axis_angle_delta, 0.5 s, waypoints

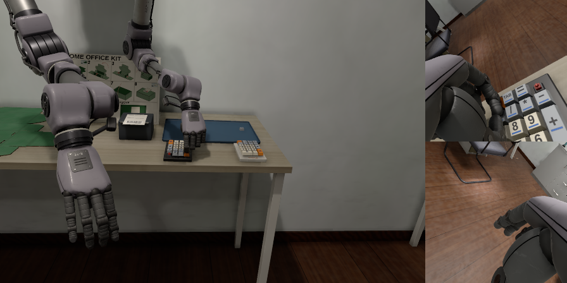R 611 -158 93, 0 0 -100, 100 0 0, 96, tips 15 -12 123, 26 105 124, 5 106 125, -16 106 122, -40 102 103. L 292 228 25, 0 0 -100, -93 37 0, 0, tips 16 -38 108, 21 -50 110, 5 -43 74, -11 -40 66, -27 -37 59. Base. Camera 1121 -285 460, -74 55 -38, 57 82 6

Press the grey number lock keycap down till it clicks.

right position: 0.0 0.0 -0.1
left position: 0.0 0.0 -1.4; rotation: 0.03 -0.02 -1.00 0.2; thumb: 0.0 -0.4 0.0; index: 0.0 0.0 0.0; middle: 0.0 0.0 -0.1; ring: 0.0 0.0 -0.1; little: 0.0 0.0 0.0
base: 0.0 0.0 0.0
